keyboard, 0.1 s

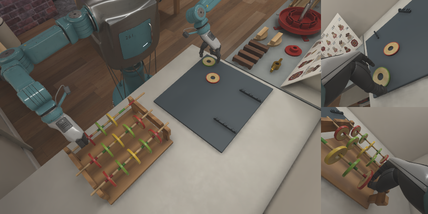R -320 638 292, 0 100 0, 71 0 -70, 0, tips 16 36 125, 17 54 126, 6 45 67. L 200 702 758, 0 100 -1, -83 0 55, 50, tips 15 -2 125, 15 -91 125, 7 -44 74. Base. Camera 742, -6 83 56, 100 7 0

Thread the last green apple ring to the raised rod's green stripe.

L> f5 z2
